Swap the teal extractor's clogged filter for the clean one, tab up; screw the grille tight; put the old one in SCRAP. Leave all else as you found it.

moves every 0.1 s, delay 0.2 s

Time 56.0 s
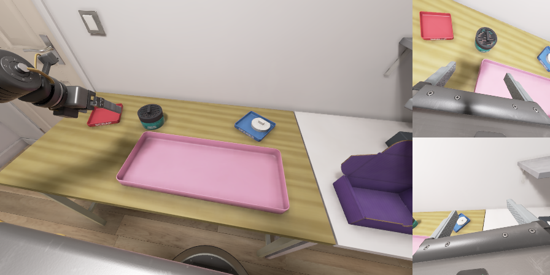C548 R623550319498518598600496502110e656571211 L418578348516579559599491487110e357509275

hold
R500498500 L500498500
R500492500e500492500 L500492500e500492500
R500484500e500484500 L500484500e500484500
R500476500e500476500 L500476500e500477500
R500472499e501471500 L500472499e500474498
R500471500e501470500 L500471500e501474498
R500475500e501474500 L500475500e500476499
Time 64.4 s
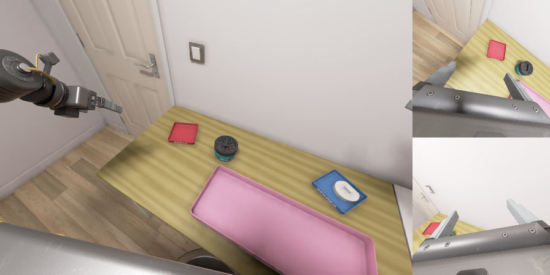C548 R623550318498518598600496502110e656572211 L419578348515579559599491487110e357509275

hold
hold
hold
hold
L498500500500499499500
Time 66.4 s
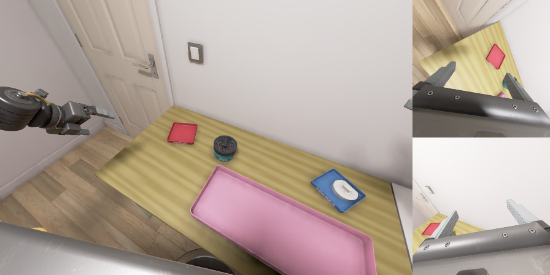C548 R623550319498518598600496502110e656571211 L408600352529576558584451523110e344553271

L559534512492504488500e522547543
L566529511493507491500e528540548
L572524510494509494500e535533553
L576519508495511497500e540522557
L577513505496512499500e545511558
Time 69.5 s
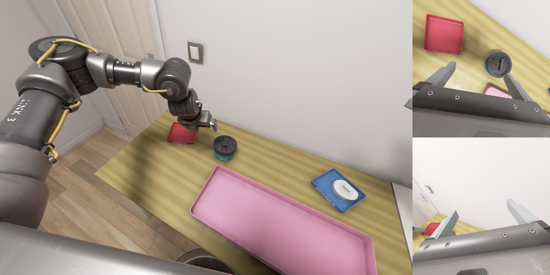C548 R623550319499518598600496502110e656573213 L495617367521588543596488476110e422540339

R498501501e498510515 L501501500499500500460
R488506507498497499500e501497511 L509505501496500502460
R476513513495495498500e505484511 L517509502493500504460
R467521519493492497500e506475512 L524512503490500505460
R463526521493491497500e503484523 L526513504489499505460
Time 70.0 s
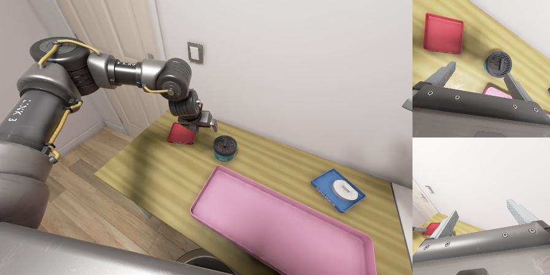C548 R620551321497520598600495505110e657574220 L497618367520589540597489476099e427541340

R460531523492489497500e498502538 L527513504488499505473
R455534524492487497500e492518550 L528513504488500506500
R454538525493486497500 L528515504488500506500
R455541524493486497500 L527516504488500506500e556500492
R457542523494486498500 L524517504488500506500e554501489
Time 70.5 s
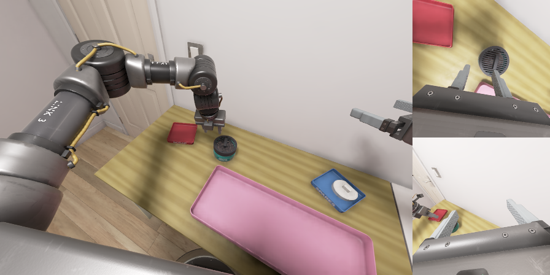C548 R601565331482532593597492522110e655576238 L510624369511597522597494478050e448543340

R458542521495486498500 L522515504490500505500
R459544520495486498500 L519516502491499504500
R460545520495486498500 L515517502492499504500
R460546520495485499500 L511512502494500503500
R462546519496485499500 L505506501
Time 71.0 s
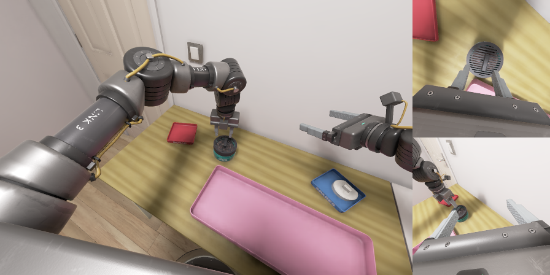C548 R581586342462542583589491545110e643594254 L521632370502600504598499480050e473548333

R463546519496486499500
R462546518496486499500
R462546518496486499500 L499500500
R463548518496485500500
R465548517497485500500
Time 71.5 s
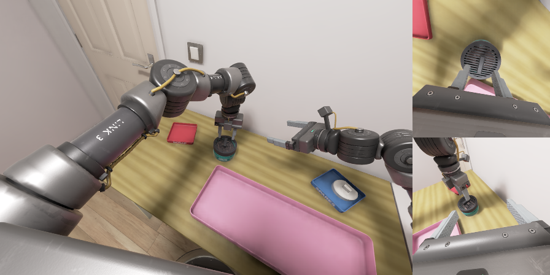C548 R562609352444548568575494566110e630608263 L523635370500600500598500480050e479550330

R466548516497485500500
R467549515497485500500
R469550514498486501500
R474548511499487501500
R481542507499489501500
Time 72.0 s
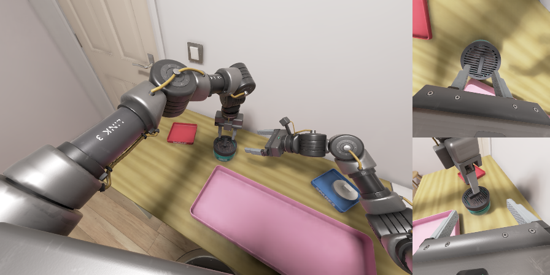C548 R545632360429551549556498583110e616614273 L523635370500600500598500480050e479550330

R489527504500493501500
R495513501500497501500
hold
hold
hold
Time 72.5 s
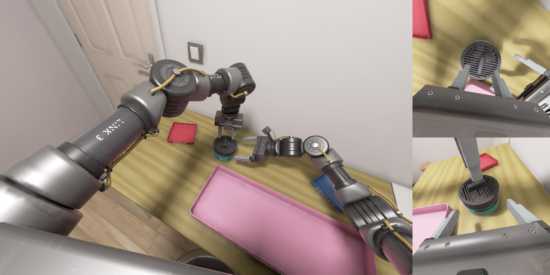C548 R538647363422550538544500590110e610615278 L523635370500600500598500480050e479550330

R495510503 L500512500500500500495
R488521506e484508504 L499523500500500500478
R480532508 L499530499
R477534510 L499525501
R478526510 L500516500
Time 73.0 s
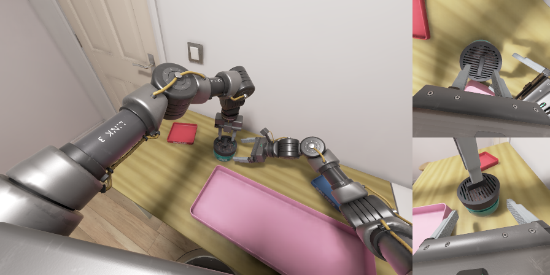C548 R536652364422550538544500590110e605617279 L523640370500600500598500480034e480555330

R482514509
R490505505
hold
hold
R500500500500500500490 L500500500500499500472
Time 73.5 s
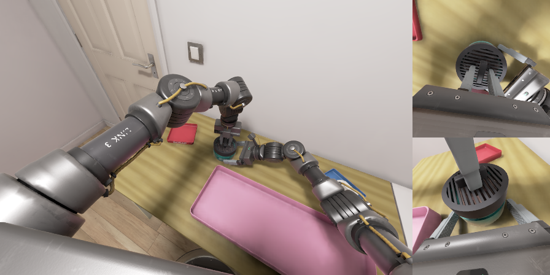C548 R527661368422550538544500590110e598618283 L523646370500600500598500480028e481557329

hold
L500500500500500500500
hold
R500499500
hold
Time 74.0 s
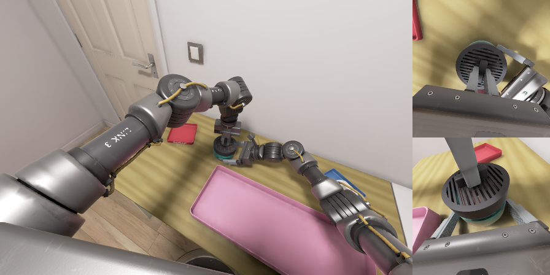C548 R527661368422550538544500590106e598618283 L523646370500600500598500480013e481558329

R500499500500500500493 L500500500500499500500
R500499500500500500504 L500501500500492500500
L500502500500483500500
L500502500500470500500
L500502500500460500500e501504499
L500502500500451500500e500502499
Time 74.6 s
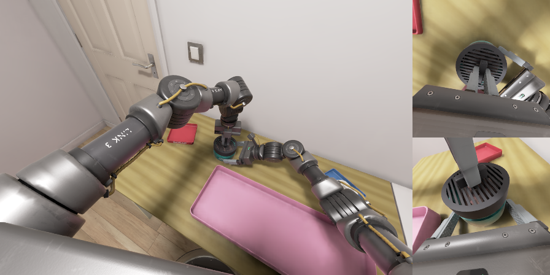C548 R528661368422550538543500590106e598617283 L523646370500600500600500498012e481559329

L500502500500448500500e499500499
L499502500500445500500
L499502500500445500500e499502500
L499502500500445500500e499500501
L499502500500445500500e499499501
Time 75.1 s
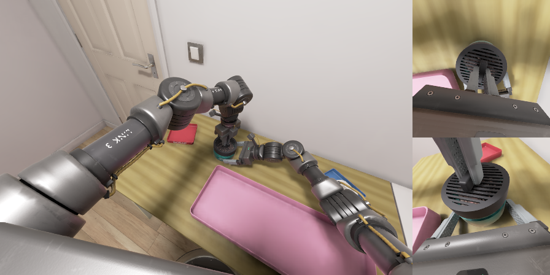C548 R527661368422550538544500590106e598618283 L523646370500600500567500574012e481559329

L499502499500445500500e498500501
L499502499500445500500
L499502499500444500500e499502500
L499502499500444500500e499501500
L499502499500445500500e499499501
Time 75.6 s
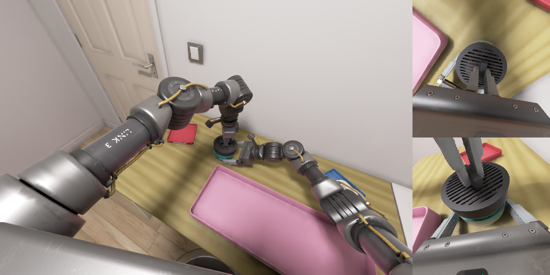C548 R527661368422550538544500590106e598618283 L523646371500600500482500598012e481559329

L499502499499445500500e500501499
L499502499499445500500e499499499
L499502498500445500500
L499502498500448500500
L500502498499453500540
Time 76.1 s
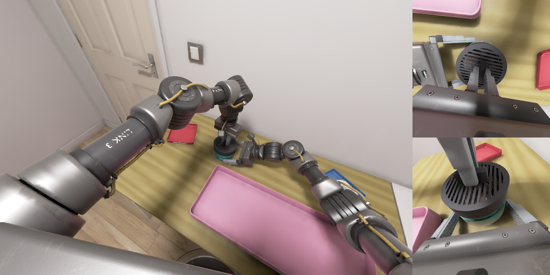C548 R527661368422550538544500590106e598618283 L523645371500600501411500546012e481559329

L500502498499467500540
R500499500 L500501498500481500540
L499500499500493500540
L499498500500500499536
L500498500500513499500
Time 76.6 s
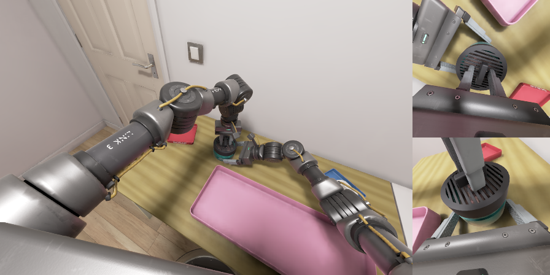C548 R527661368422550538544500590106e598618283 L523646370500600500400500500047e482561328

L500499500500528500500
L500500499500545500500e498490503
L500500499500555500500
L499499499500560500500
L500499500500561500500
